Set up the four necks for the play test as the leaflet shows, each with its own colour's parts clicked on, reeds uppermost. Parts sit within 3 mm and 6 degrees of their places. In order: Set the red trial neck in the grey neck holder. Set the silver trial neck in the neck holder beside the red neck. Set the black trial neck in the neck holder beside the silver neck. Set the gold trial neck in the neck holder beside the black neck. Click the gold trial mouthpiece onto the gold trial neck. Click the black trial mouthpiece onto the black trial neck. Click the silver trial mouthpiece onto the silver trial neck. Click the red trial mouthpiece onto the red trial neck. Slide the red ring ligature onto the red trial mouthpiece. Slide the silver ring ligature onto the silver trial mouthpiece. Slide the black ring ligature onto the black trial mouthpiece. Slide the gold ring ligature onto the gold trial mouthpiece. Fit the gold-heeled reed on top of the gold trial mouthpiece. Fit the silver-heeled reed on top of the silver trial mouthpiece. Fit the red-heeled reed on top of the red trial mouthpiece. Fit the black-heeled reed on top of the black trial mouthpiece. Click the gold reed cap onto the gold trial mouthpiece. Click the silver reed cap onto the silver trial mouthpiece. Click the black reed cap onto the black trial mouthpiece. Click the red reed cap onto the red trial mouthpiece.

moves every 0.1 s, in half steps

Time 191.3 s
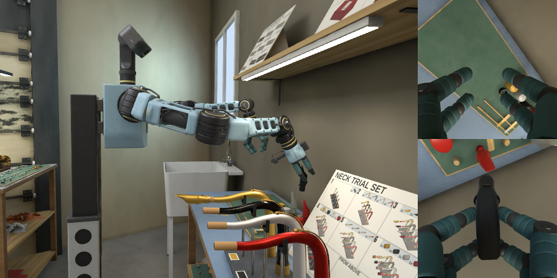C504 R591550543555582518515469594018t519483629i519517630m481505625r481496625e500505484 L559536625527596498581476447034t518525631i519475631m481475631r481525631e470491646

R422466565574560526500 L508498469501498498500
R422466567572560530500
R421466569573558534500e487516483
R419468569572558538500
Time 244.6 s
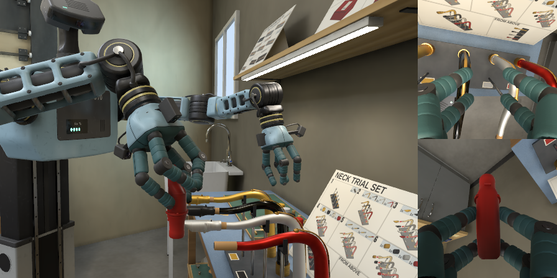C504 R487523353547581466558500581018t520483629i519518630m481506626r481497625e389500360 L545536441519596480525476406034t519525631i519475631m481475631r481525631e492492517

B492455451
B494461458
B495468465
B497476472
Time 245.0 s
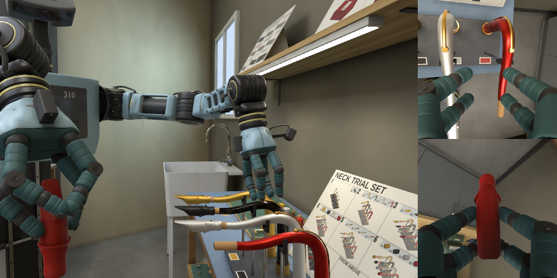C504 R459523327543581461568500573018t520483629i519518630m481506626r481497625e363500347 L527536407517596478513476404034t519525631i519475631m481475631r481525631e485492489

B498483480
B499490489
hold
Rt499531483i501453461
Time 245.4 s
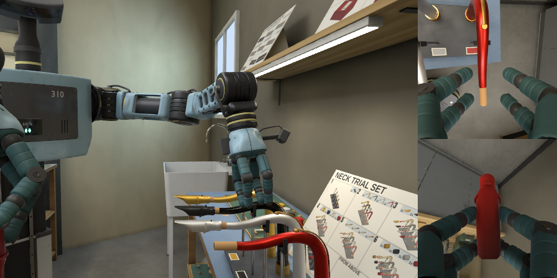C504 R450523320541581459571500570018t520483629i519518630m481506626r481497625e354500343 L522536397516596477509475403034t519525631i519475631m481475631r481525631e482492481

hold
hold
hold
R501492517514516494500
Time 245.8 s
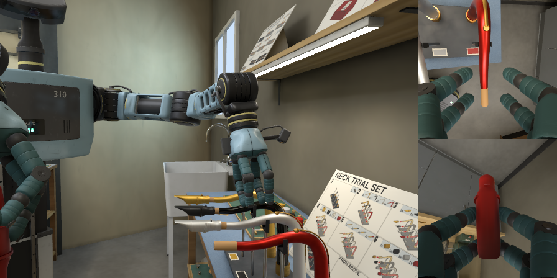C504 R451523321541581459571500570018t519483629i519518630m481506626r481497625e354500343 L522536398516596477509475404034t519525631i519475631m481475631r481525631e482492481

R509486538531534487500
R523476566550552482500
R534474584561560480500
R541478593566566477500
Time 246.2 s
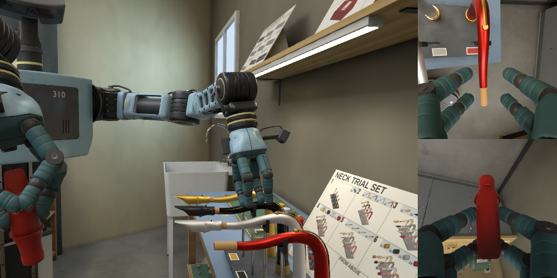C504 R454520330539587469585478547018t519483629i519518630m481506626r481497625e361501344 L522536398516596477509475404034t519525631i519475631m481475631r481525631e482492481

R543488596569566476500
R543502596569568476500
R543512596569568476500
R543522596569568476500
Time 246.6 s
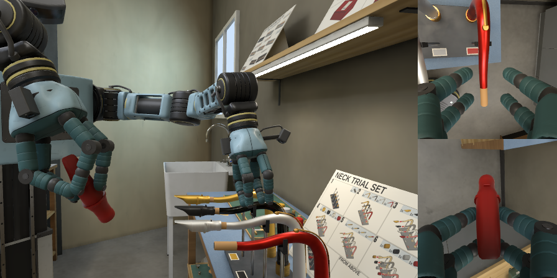C504 R461520344543589487590458504018t519483629i519518630m481506626r481497625e369505347 L522536398516596477509475404034t519525631i519475631m481475631r481525631e482492481

R543530596567568475500
R541538595569568476500e507556523
R541548595569568476500
R540558597569566474500
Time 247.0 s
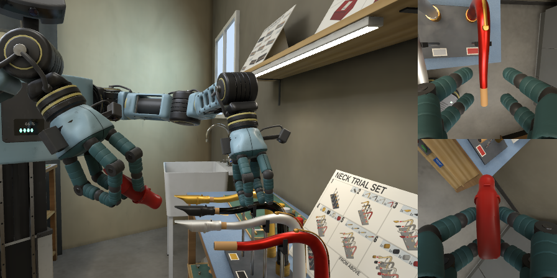C504 R470526363555584504571456445018t519483629i519518630m481506626r481497625e371515351 L522536398516596477509475404034t519525631i519475631m481475631r481525631e482492481

R540570597567566473500
R540582597567568473500
R540590597567566475500
R536586589562560478500
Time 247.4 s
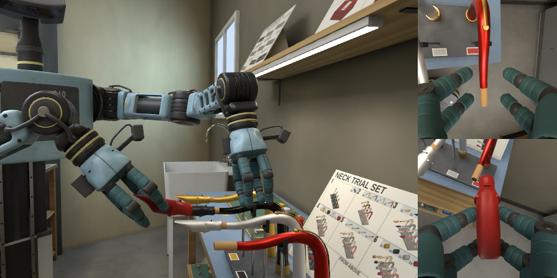C504 R477540379570571511536479409018t519483629i519518630m481506626r481497625e370530360 L522536398516596477509475404034t519525631i519475631m481475631r481525631e482492481

R530576577552550481500
R518550550534534486500
hold
R499506508
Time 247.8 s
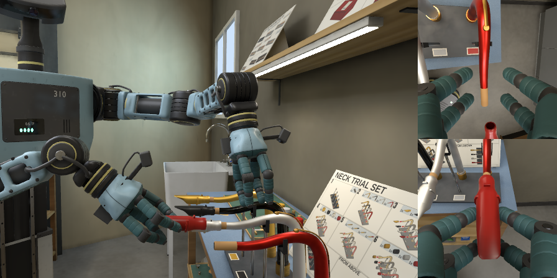C504 R482549389577563510513500401018t519483629i519518630m481506626r481497625e368541370 L522536398516596477509475404034t519525631i519475631m481475631r481525631e482492481

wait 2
Ri501453460
Ri501453460
R498500499i501453460
Ri501453460
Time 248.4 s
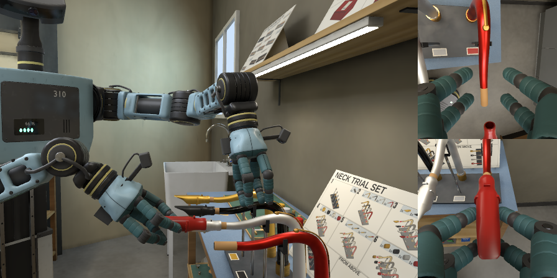C504 R482550390578562509512500401018t519483629i519518630m481506626r481497625e368541370 L522536398516596477509475404034t519525631i519475631m481475631r481525631e482492481

Ri501453460
Ri501453460
Ri501453460
Ri501453460
Ri501453460
R497506501i501453460 L497516501t500497500i500505499m500506499r500495499
R499516502498502499500i501453460 L497546497500502500500t500486496i500523492m500523492r500477492
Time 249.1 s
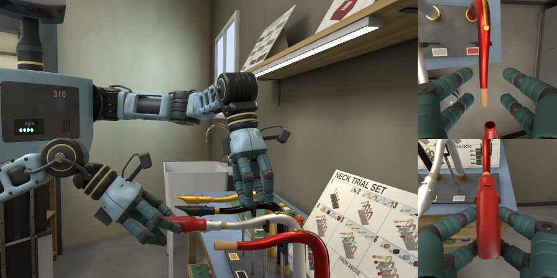C504 R482550389578562509512500401018t519483629i519518630m481506626r481497625e368541370 L522537398516596477509475404033t519525631i519476631m481475631r481525631e482492481

R501528504i501453460 L498574493t500495499i500509498m500509498r500492498
R503538505496502499500i501453460 L501586492502502501500t500483494i500526489m500526489r500474489
R503542505i501453460 L503578490t500505503i500490504m500490504r500510504
R503540505496502499500i501453460 L503564490i500488504m500488504
